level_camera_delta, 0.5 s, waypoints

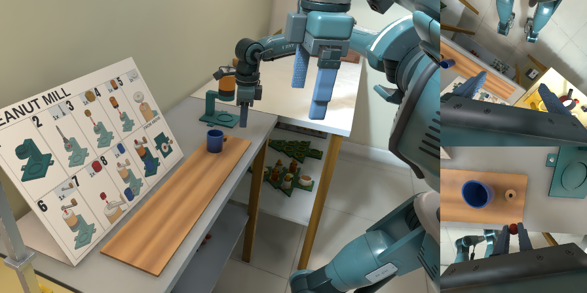R 91 440 881, 1 100 0, 11 0 99, 18. L 141 182 467, 0 100 0, 1 0 -100, 110. Base. Camera 523, 3 52 86, 100 -5 0

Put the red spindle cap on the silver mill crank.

R478405575499430500483 L500500500 B500500500
